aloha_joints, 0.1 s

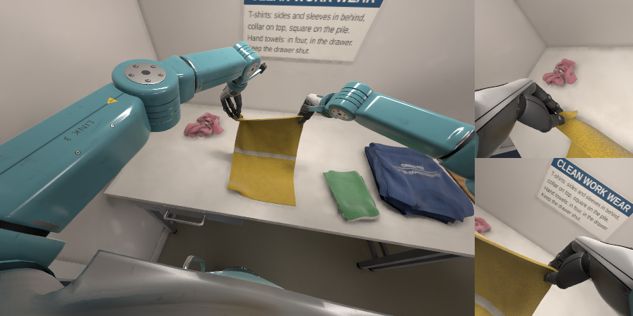R joints 83 35 -83 87 43 -53 67, 645 -133 1087, 22 21 -95, 97 0 23, 0, tips 15 37 125, 21 47 125, 4 48 126. L joints 97 -1 -104 32 80 -85 100, 646 116 1076, -4 -24 -97, -43 -87 23, 0, tips 16 -35 124, 22 -49 125, 5 -48 126. Torso joints 396. Base. Head 10 50. Camera 117 13 1448, 63 11 -77, 18 -98 0
[1.693, -0.025, -1.821, 0.562, 1.395, -1.476, 1.748, 0.00, 0.016, -0.035, 0.124, 0.022, -0.049, 0.125, 0.005, -0.048, 0.126, 1.449, 0.603, -1.449, 1.511, 0.745, -0.926, 1.177, 0.00, 0.015, 0.037, 0.125, 0.021, 0.047, 0.125, 0.004, 0.048, 0.126, 0.396, 0.000, 0.000, 0.000, 0.176, 0.873]

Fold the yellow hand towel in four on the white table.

[1.741, 0.077, -1.785, 0.763, 1.427, -1.556, 1.855, 0.00, 0.020, -0.073, 0.106, 0.018, -0.023, 0.111, 0.005, -0.034, 0.118, 1.475, 0.642, -1.431, 1.605, 0.798, -1.007, 1.184, 0.00, 0.020, 0.075, 0.105, 0.017, 0.024, 0.112, 0.005, 0.034, 0.118, 0.396, 0.000, 0.000, 0.000, 0.175, 0.873]
